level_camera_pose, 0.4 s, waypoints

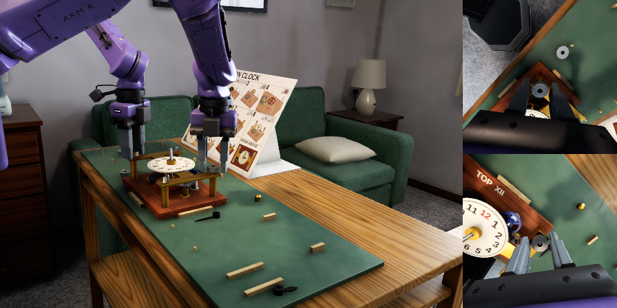R -32 283 818, 0 100 0, 99 0 -12, 36. L -233 284 914, 0 100 0, 39 0 92, 36. Base. Camera 1179, 1 30 95, 100 -3 0
R492571454500600500599500488036 L442571479500600500539500592036 B500500500

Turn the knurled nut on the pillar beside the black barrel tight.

R492571454500600500562500579036 L442571478500600500441500581036
